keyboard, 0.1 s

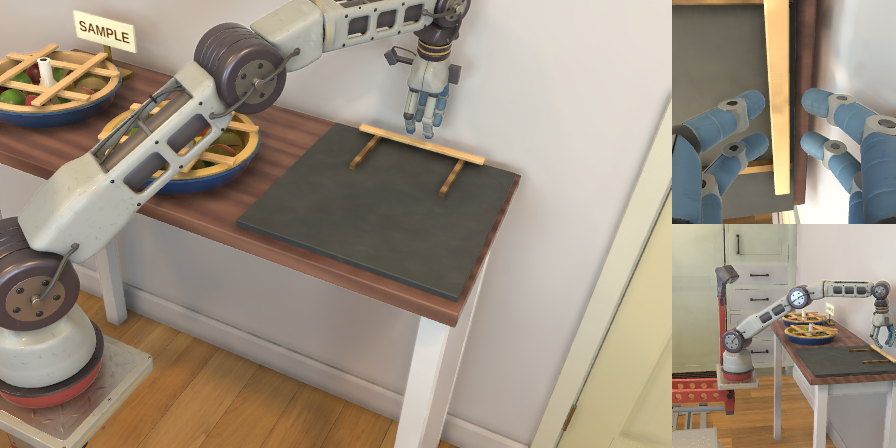R 214 609 1159, 5 99 11, 41 -12 90, 26, tips 18 -21 147, 18 21 147, -18 21 147, -18 -21 147. Base. Camera 683, 4 60 80, 100 -7 0

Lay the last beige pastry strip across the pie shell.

> f6 x1
